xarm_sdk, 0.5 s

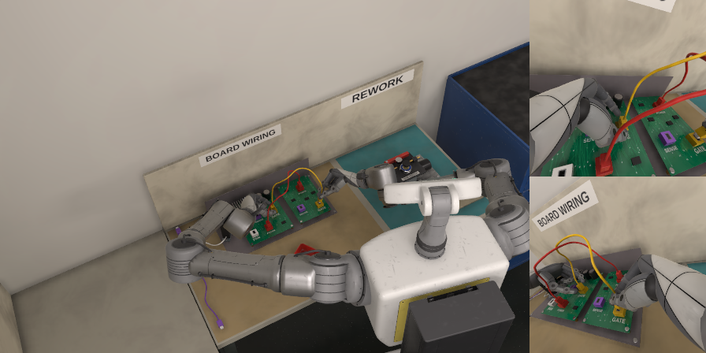R 617 103 70, -17 80 -58, 98 21 0, 0, tips 18 45 135, 19 55 135, 7 48 68, -11 47 60. L 633 285 48, 17 -67 -73, -97 -24 0, 15, tips 15 -28 134, 16 -73 135, 7 -46 80, -11 -44 71. Base. Camera -628 442 1690, 65 -8 -76, -23 -97 -10
right.set_servo_cartesian([617.1, 102.9, 70.2, 179.6, -54.7, 102.7])
right.set_gripper_position(0)
right.move_thumb(17.5, 44.9, 135.1)
right.move_index(18.6, 55.4, 135.4)
right.move_middle(7.0, 48.3, 68.3)
right.move_ring(-10.8, 46.8, 60.4)
left.set_servo_cartesian([632.9, 285.2, 48.3, -179.8, -43.4, -76.4])
left.set_gripper_position(124)
left.move_thumb(14.9, -28.4, 134.1)
left.move_index(16.2, -73.0, 135.2)
left.move_middle(6.6, -46.4, 79.6)
left.move_ring(-10.8, -43.5, 71.3)
base.move(0.0, 0.0, 0.0)

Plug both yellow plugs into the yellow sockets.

right.set_servo_cartesian([617.5, 103.0, 69.7, 179.6, -54.7, 102.7])
right.set_gripper_position(130)
right.move_thumb(14.5, 29.0, 133.7)
right.move_index(15.5, 72.4, 134.8)
right.move_middle(7.0, 46.8, 77.2)
right.move_ring(-10.7, 43.4, 71.0)
left.set_servo_cartesian([633.2, 285.1, 47.2, -179.8, -43.4, -76.4])
left.move_thumb(14.4, -28.0, 133.9)
left.move_index(15.9, -72.4, 135.0)
left.move_middle(6.5, -46.7, 80.0)
left.move_ring(-10.8, -43.5, 71.4)
base.move(0.0, 0.1, 0.0)
